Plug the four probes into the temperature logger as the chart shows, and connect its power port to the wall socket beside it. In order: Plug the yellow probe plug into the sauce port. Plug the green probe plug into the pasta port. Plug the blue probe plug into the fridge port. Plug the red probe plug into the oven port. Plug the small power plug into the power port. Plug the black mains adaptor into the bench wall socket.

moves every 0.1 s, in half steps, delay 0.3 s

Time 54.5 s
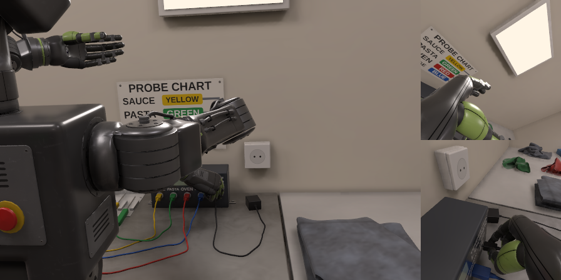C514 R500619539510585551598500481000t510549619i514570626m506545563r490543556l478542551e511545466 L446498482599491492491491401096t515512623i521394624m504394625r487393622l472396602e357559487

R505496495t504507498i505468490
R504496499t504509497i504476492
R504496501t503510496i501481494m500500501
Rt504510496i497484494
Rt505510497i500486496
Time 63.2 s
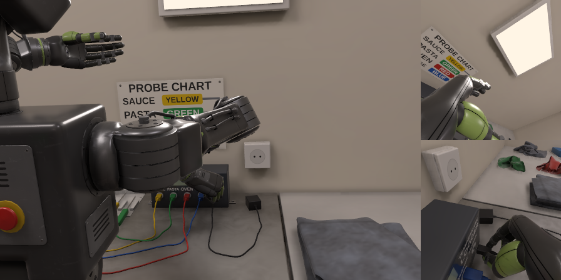C514 R502618535511585551598500478000t515538622i516560626m506545563r490543556l478542551e513544465 L445498482599491492491491401096t515512623i521394624m504394625r487393622l472396602e357559487

R495496505
R494498511500500500500
R494498513t506535480i512453468
R494498515502502500500
R494498515502502500500
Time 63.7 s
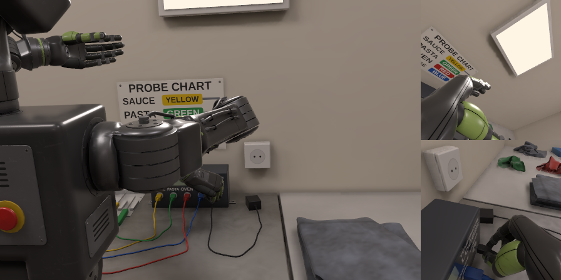C514 R501618535511585551597500478000t516539622i515561626m507545563r490543556l478542551e513544465 L445498482599491492491491401096t515512623i521394624m504394625r487393622l472396602e357559487

R493496517502502500500t506533481i512451467
R493496517502502500500
R493498517502502500500t506531482i512449466
Rt508530483
hold
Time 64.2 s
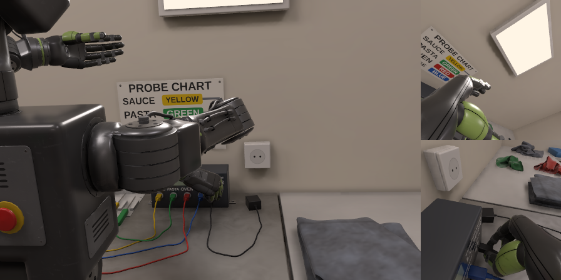C514 R501618537513585550597500475000t514542621i515563626m507545563r490543556l478542551e510545466 L445498482599491492491491401096t515512623i521394624m504394625r487393622l472396602e357559487

R495496507
hold
Rt508528484
R495498509
R494498513
hold
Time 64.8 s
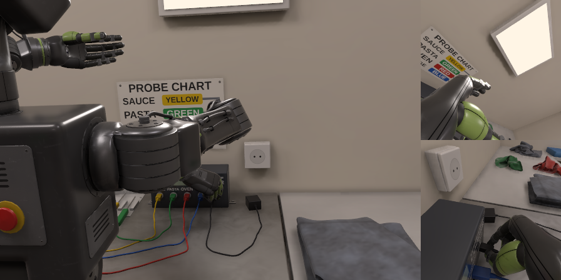C514 R501619538514585550596500474000t513543621i515564626m507545563r490543556l478542551e509546467 L445498482599491492491491401096t515512623i521394624m504394625r487393622l472396602e357559487

R496496516
R496498516
Rt508532480i511450469
R493498507
R494498501
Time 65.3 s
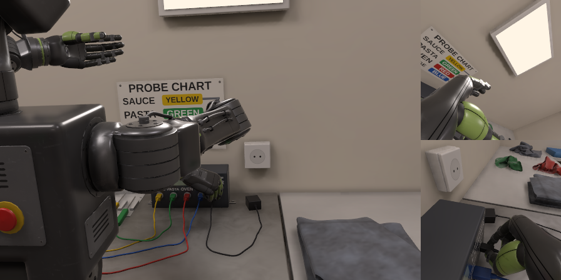C514 R501618538514586550596500473000t513543620i515565626m507545563r490543556l478542551e508546467 L445498482599491492491491401096t515512623i521394624m504394625r487393622l472396602e357559487

R496498497t508529482i512448469
R499496494
hold
hold
hold
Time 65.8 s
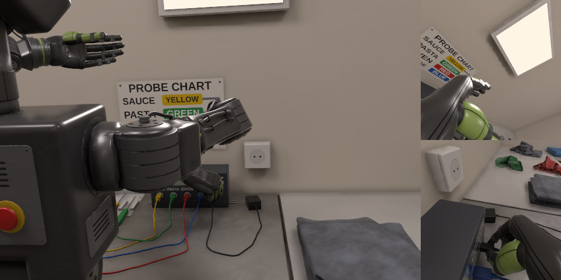C514 R501618538514585550597500474000t513545620i515566626m507545563r490543556l478542551e509545467 L445498483599491492491491401096t515512623i521394624m504394625r487393622l472396602e357559487

R501498496t503516492i505470489
R505498497t499500500i500499500
R509496497t499498500i498503500
R509494497t499498499i497505499
R508482487t500488501i499510499m500500502r500499502l500499501
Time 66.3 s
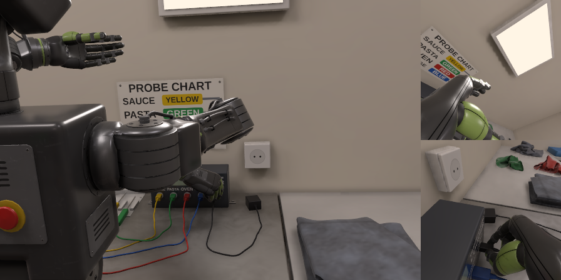C514 R501618538513585551597500474000t514544620i516565626m507545563r490543556l478542551e510545466 L445498482599491492491491401096t515512623i521394624m504394625r487393622l472396602e357559488

R507468481t502482502i500506499m500498506r500500504l500500503
R515460480t503482503i501502500m500500506r500499504l500499503
R529464484t502491502m500500506l501498506
R548476493m500500505r500497504
R559488501m500499504r500498504l500500503
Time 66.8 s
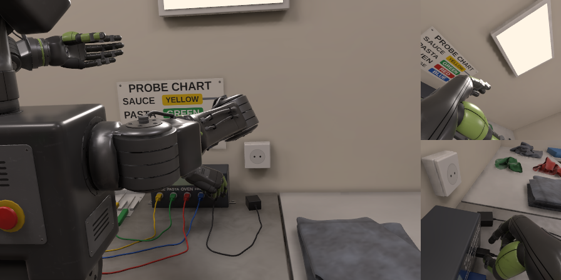C514 R503615536513585551597500474014t513531622i514574626m507545566r490543558l478541552e513543465 L445498483599491492491491401096t515512623i521394624m504394625r487393622l472396602e357559488

R554494502r500499504l500500502
R538494500
R518494499r500500502
R504496499i500499499
hold
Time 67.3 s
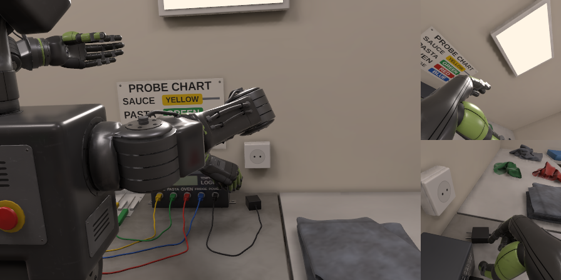C514 R515610534513585551597500474022t515521624i515573626m507544573r490540564l478540558e521539459 L445498482599491492491491401096t515512623i521394624m504394625r487393622l472396602e357559487

Rm500500501
hold
Rt500497501i500505502m499500505
Rt500486502i502516502m498505522
Rt500475501i502525501m498522542
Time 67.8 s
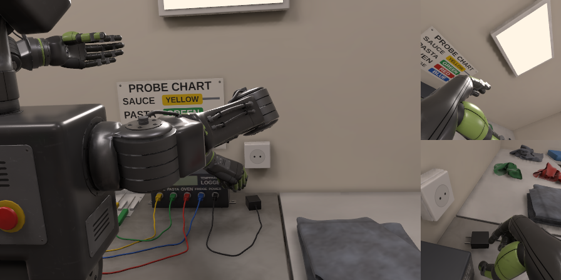C514 R518610535513585551597500474021t515521624i515572625m507544574r490540566l478540559e522539458 L445498482599491492491491401096t515512623i521394624m504394625r487393622l472396602e357559487

Rt500472498i505524498m501554543
Rt500480497i504517497m502552527
Rm501539507
Ri503506498m500517500
hold
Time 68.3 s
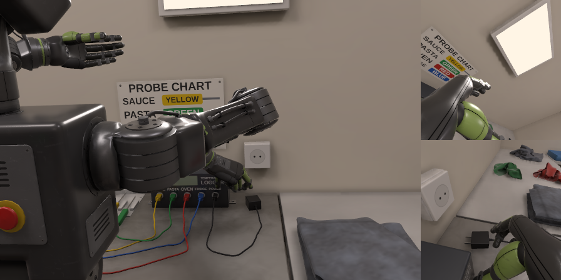C514 R518610534513585551597500474080t515494625i519599626m505580623r490540566l478540559e522539458 L445498482599491492491491401096t515512623i521394624m504394625r487393622l472396602e357559488

R500498498t500505502i502495501m500493500
R508502499502494498500t500516501i501489500m500488500
R518506499504488499500t500515501m500489500
R524508500504484501500i500495498m500488500
R524508500504484501500i500492499m500489500e521498481
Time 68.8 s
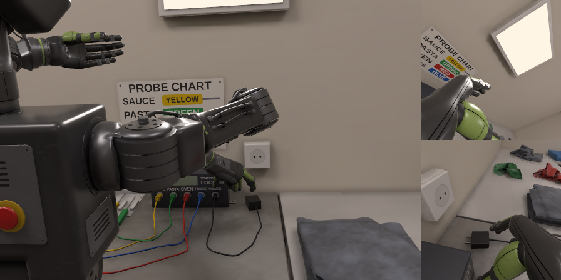C514 R518610535513585551597500475095t515490624i523599627m506601625r490540566l478540559e522539458 L445498482599491492491491401096t515512623i521394624m504394625r487393622l472396602e357559488

R524508500504484499500t500502498i500495500m500495500e519498483
R524510500504484499500i500494500m500496499
R525510498504484499500t500504500m500498500
R525510498506484499500t500505500m500497500
R524508500506484501500t501520499i500491500m500491499r500500498l501500499
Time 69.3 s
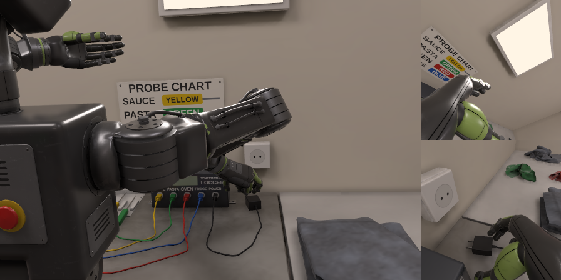C514 R524613535506583555599500489066t515505624i523586625m506586625r490540566l478540559e528539453 L445498482599491492491491401096t515512623i521394624m504394625r487393622l472396602e357559487

R524508500504484501500t500507500i500496500m500497500r500501500l501500500
R522508501504486499500t500497500i500501500m500502500r500500501
R518506501504488499500r500500501
R510502498502492500500
hold
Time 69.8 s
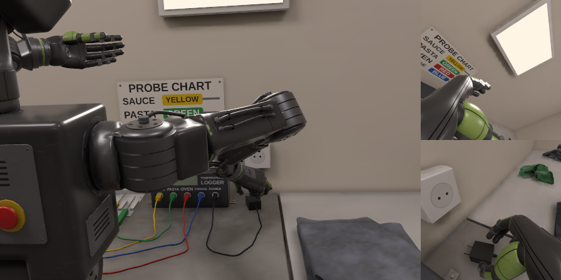C514 R531616535498581559600500504046t515518624i523579625m506579625r490540565l479540559e534540447 L445498482599491492491491401096t515512623i521394624m504394625r487393622l472396602e357559487

Rm500501500
hold
R498498500t500506500i500495500m500495500
R497508506t500506500m500495500
R498518512i500495500m500495500
R498520512t500504500i500495500m500495500
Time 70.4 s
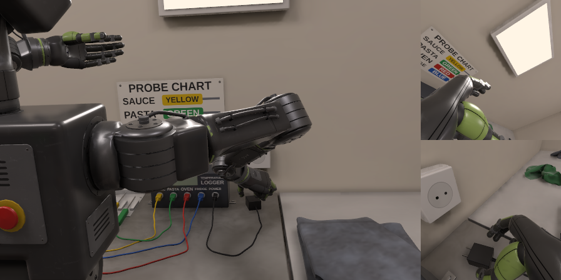C514 R533617535495580559600500509058t515510624i523583625m506583625r490540566l479540559e536541445 L445498482599491492491491401096t515512623i521394624m504394625r487393622l472396602e357559487

R497518508t500504500i500495500m500495500
R498518502t500504500i500495500m500496500
R498518498t500504500i500495500m500495500
R498516498t500504500i500495500m500495500
R498516498t500499500i500501500m500495500
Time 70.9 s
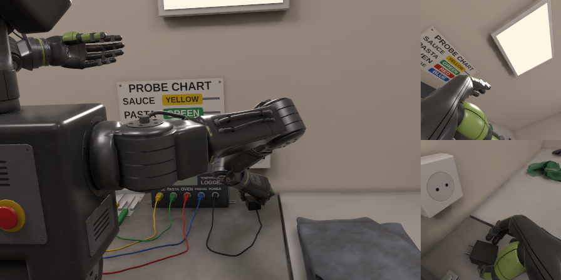C514 R533622538495580559600500509041t515518624i523574625m506575625r490540566l479540559e534544447 L445498482599491492491491401096t515512623i521394624m504394625r487393622l472396602e357559487

Rt501517496i499492498m500493498r500500499
Rt503535488i498483495m500486494r500500497l500500497
Rt505548479i498476493m499479491
R498494498t505546480m499479491r500500497
R498474498t505546479i497475492m499477490r500500497l500500498
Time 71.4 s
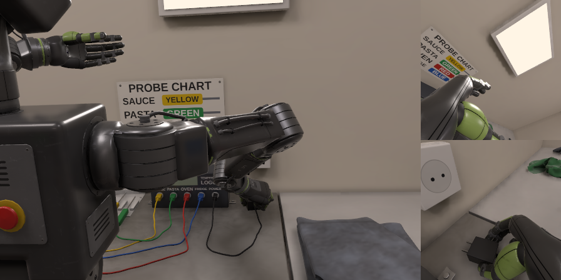C514 R533626538495580559600500509035t516521624i523571625m506571625r490540565l479540559e533547448 L445498482599491492491491401096t515512623i521394624m504394625r487393622l472396602e357559487

R498452498l501501498
R500434498r500500497l501501498e510462489 Le500500500
R501428496500502500500
R505420495500514500500r500501497l500500498
R505420493498524500500
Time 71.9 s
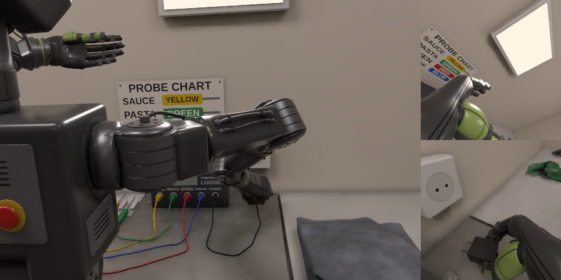C514 R533620538495580559600500509033t515522624i523571625m507571625r490540561l479540555e534544447 L446498482599491492491491401096t515512623i521394624m504394625r487393622l472396602e357559487

R507426497498530498500l500500498
R505436505500528498500r499501498l500501498
R505450519500518500500
R508468530500508500500
R506482537r500502499
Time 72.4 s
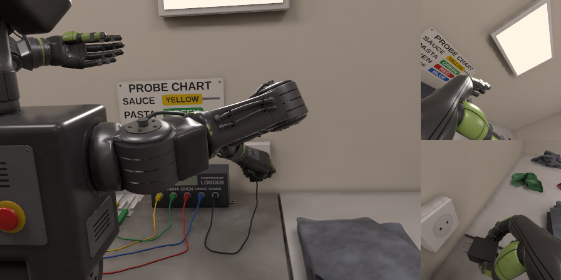C514 R536601537506581559600500491033t515522624i523571625m507571625r490541558l479541552e534535446 L445498482599491492491491401096t515512623i521394624m504394625r487393622l472396602e357559488

R505492535
R501496520
R497496506
hold
hold
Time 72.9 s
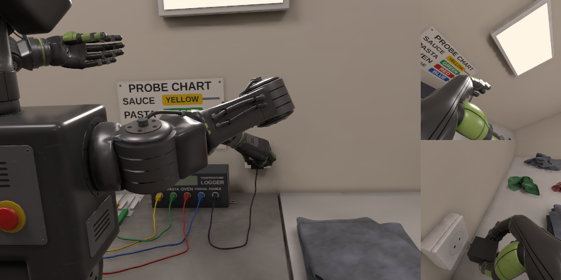C514 R538595546509580559599500485033t515522624i523571625m507571625r490543556l478542551e529533452 L445498482599491492491491401096t515512623i521394624m504394625r487393622l472396602e357559488

hold
hold
R499496504
R503496509502500500500
R502496510
R501496508502500498500
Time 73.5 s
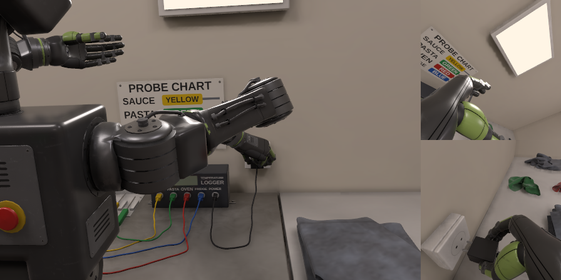C514 R538595546509580559599500485033t515522624i523571625m507571625r490543556l478542551e529533452 L445498482599491492491491401096t515512623i521394624m504394625r487393622l472396602e357559488

R499496508
R499496506
R499496504
R499498504
R501498508
